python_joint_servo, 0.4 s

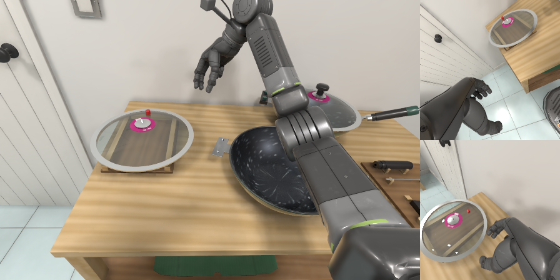R joints 88 33 -24 59 58 -107 23, 618 -321 202, -24 39 -89, 96 -5 -28, 50, tips 15 16 124, 23 80 125, 6 81 125, -10 40 65, -21 39 59. L joints 96 55 -52 114 90 -107 36, 422 239 202, -25 9 -96, -91 33 26, 67, tips 15 -6 124, 21 -88 126, 4 -87 125, -12 -88 122, -27 -87 110. Torso joints 206. Base. Head -30 33. Camera 137 -45 462, 65 -42 -64, -50 -87 7
right.servo_j([1.528, 0.583, -0.426, 1.038, 1.007, -1.870, 0.395])
right.gripper.move(0.050)
right.move_thumb(0.015, 0.016, 0.124)
right.move_index(0.023, 0.080, 0.125)
right.move_middle(0.006, 0.081, 0.125)
right.move_ring(-0.010, 0.040, 0.065)
right.move_little(-0.021, 0.039, 0.059)
left.servo_j([1.670, 0.964, -0.905, 1.983, 1.576, -1.861, 0.633])
left.gripper.move(0.067)
left.move_thumb(0.015, -0.006, 0.124)
left.move_index(0.021, -0.088, 0.126)
left.move_middle(0.004, -0.087, 0.125)
left.move_ring(-0.012, -0.088, 0.122)
left.move_little(-0.027, -0.087, 0.110)
torso.move(0.206)
base.move(0.000, 0.000, 0.000)
head.move(-0.524, 0.577)

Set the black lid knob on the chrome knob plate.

right.servo_j([1.523, 0.943, -0.592, 1.165, 1.448, -1.870, 0.573])
right.gripper.move(0.054)
right.move_thumb(0.015, 0.012, 0.124)
right.move_index(0.023, 0.081, 0.125)
right.move_ring(-0.010, 0.041, 0.066)
left.servo_j([1.673, 0.962, -0.904, 1.982, 1.577, -1.863, 0.633])
left.move_index(0.021, -0.088, 0.125)
left.move_middle(0.004, -0.088, 0.125)
left.move_little(-0.028, -0.090, 0.108)
torso.move(0.205)
